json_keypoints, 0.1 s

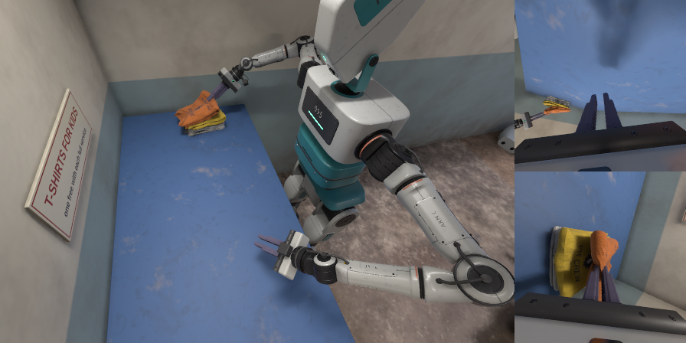R 400 -570 144, 77 12 -62, 62 9 78, 7. L 391 226 91, 40 -69 -60, 68 66 -32, 16. Base. Camera 570 531 858, -26 -60 -76, -94 32 8
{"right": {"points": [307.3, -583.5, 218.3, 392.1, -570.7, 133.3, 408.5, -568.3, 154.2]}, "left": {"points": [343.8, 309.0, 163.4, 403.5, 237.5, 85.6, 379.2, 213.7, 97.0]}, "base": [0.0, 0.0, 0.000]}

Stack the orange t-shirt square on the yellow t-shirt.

{"right": {"points": [298.6, -585.7, 210.2, 386.9, -572.6, 129.0, 401.4, -570.4, 148.9]}, "left": {"points": [343.7, 308.9, 163.5, 403.4, 237.5, 85.8, 379.0, 213.7, 97.2]}, "base": [-0.1, 0.0, 0.000]}
